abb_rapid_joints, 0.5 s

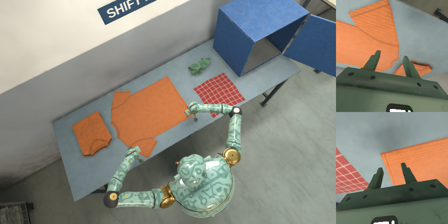R joints 100 47 -91 103 104 -94 85, 568 -229 99, 26 1 -97, -1 100 1, 50. L joints -18 129 22 125 101 -57 83, 502 318 170, 42 5 -91, -10 100 1, 62. Torso joints 246. Base. Camera 61 81 1547, 39 -10 -92, -48 -87 -11
T_ROB_R: MoveAbsJ [99.7,47.4,-91.3,102.8,103.9,-93.7,84.6], vmax, fine, tool0;
T_ROB_R: g_MoveTo 49.8;
T_ROB_L: MoveAbsJ [-17.7,128.9,22.0,124.9,100.9,-57.0,82.7], vmax, fine, tool0;
T_ROB_L: g_MoveTo 61.9;
Set_torso [245.6];
Set_base [0.0,0.0,0.0];

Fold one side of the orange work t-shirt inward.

T_ROB_R: MoveAbsJ [94.3,48.2,-91.6,104.3,92.8,-87.2,84.8], vmax, fine, tool0;
T_ROB_R: g_MoveTo 46.8;
T_ROB_L: MoveAbsJ [-32.8,134.0,25.5,130.1,83.5,-52.1,98.4], vmax, fine, tool0;
T_ROB_L: g_MoveTo 51.9;
